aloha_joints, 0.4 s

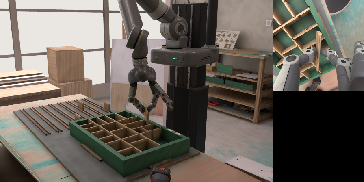R joints 20 48 49 114 -57 49 -96, 498 182 151, -9 8 -99, -72 68 12, 2, tips 0 -14 175, 30 108 170, 0 12 177, -30 96 176. Torso joints 867. Base. Camera 1335 906 502, -71 -66 -25, -68 73 0
[0.355, 0.833, 0.847, 1.996, -0.986, 0.860, -1.667, 0.01, 0.000, -0.014, 0.175, 0.030, 0.108, 0.170, 0.000, 0.012, 0.177, -0.030, 0.096, 0.176, 0.867, 0.000, 0.000, 0.000]

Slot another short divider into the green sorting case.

[0.142, 0.977, 0.869, 1.737, -1.077, 1.074, -2.105, 0.00, 0.000, 0.012, 0.161, 0.030, 0.109, 0.170, 0.000, -0.026, 0.153, -0.030, 0.096, 0.176, 0.867, 0.000, 0.000, 0.000]
